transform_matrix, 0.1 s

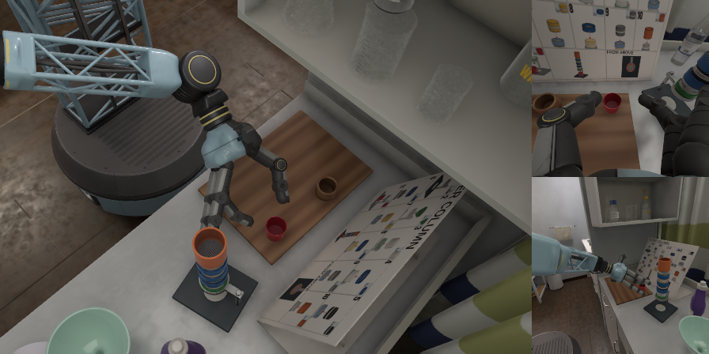R 745 -161 108, 84 -19 -50, -18 -98 7, 63, tips 0 -44 176, 30 125 157, 0 42 178, -30 123 159. Camera 968 -471 909, -28 39 -87, 74 67 6
matrix: 0.508 -0.177 0.843 0.745 -0.034 -0.982 -0.185 -0.161 0.861 0.065 -0.505 0.108; gripper: 0.063; thumb: 0.000 -0.044 0.176; index: 0.030 0.125 0.157; middle: 0.000 0.042 0.178; ring: -0.030 0.123 0.159

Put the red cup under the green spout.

matrix: 0.503 -0.164 0.848 0.751 -0.025 -0.984 -0.175 -0.149 0.864 0.067 -0.500 0.093; index: 0.030 0.124 0.158; ring: -0.030 0.125 0.156
